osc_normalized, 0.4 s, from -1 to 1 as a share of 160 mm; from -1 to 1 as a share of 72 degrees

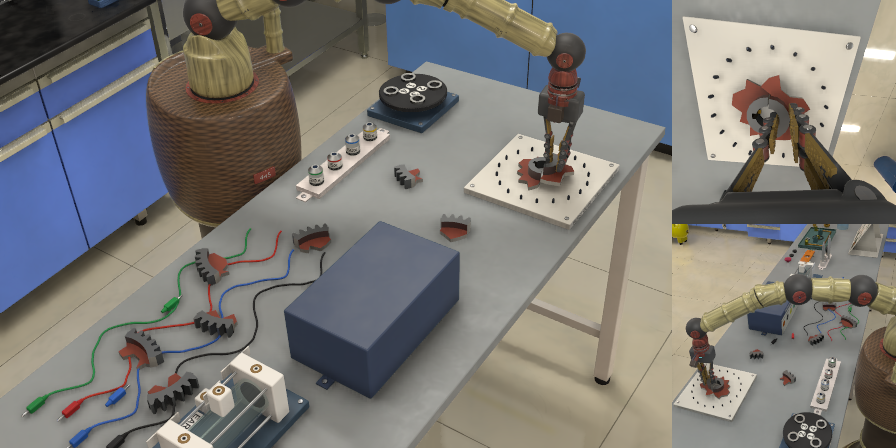R 659 539 71, 0 -1 -100, 89 46 0, 16. Base. Camera 1888 -788 1304, -68 40 -62, 55 83 -7

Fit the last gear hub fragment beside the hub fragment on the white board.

[0.000, -0.002, -0.052, 0.000, 0.000, 0.000, 0.82, 0.000, 0.000, 0.000]
